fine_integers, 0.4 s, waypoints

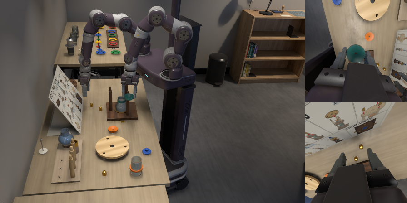R 438 -224 127, 2 -2 -100, -52 -85 0, 68. L 281 100 235, 10 15 -98, 81 -59 -1, 56. Base. Camera 934 1426 1103, -45 -73 -52, -87 49 6
43773,-22383,12708,30142,-8466,326,6813,28127,10015,23535,-27128,-13735,-2478,5572,0,0,0

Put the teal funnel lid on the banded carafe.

43800,-22387,12713,30146,-8464,338,6813,25325,-3031,24076,-25999,-15763,-2312,4757,6,16,1
